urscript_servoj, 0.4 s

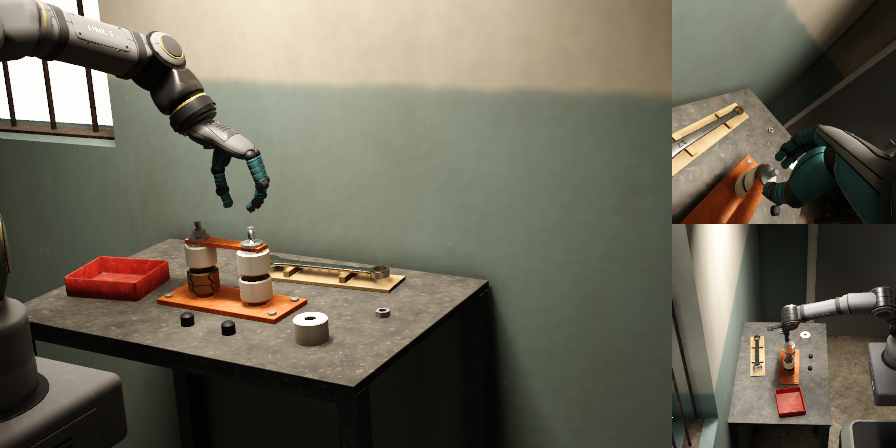R joints -47 36 -50 88 -11 68 95, 515 -22 948, 1 0 -100, 4 -100 0, 28, tips 13 19 104, 20 60 105, 5 60 106. Torso joints 493. Base. Camera -609 -860 1319, 82 50 -28, 51 -86 -6
servoj([-0.8204, 0.6215, -0.8745, 1.5313, -0.1974, 1.1841, 1.6568])
rq_move(166)
set_thumb([0.013, 0.019, 0.104])
set_index([0.020, 0.060, 0.105])
set_middle([0.005, 0.060, 0.106])
set_torso([0.493])
set_base([0.000, 0.000, 0.0000])

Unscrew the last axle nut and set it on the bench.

servoj([-0.6587, 0.9493, -0.8368, 1.0237, 0.1505, 1.8063, 2.2191])
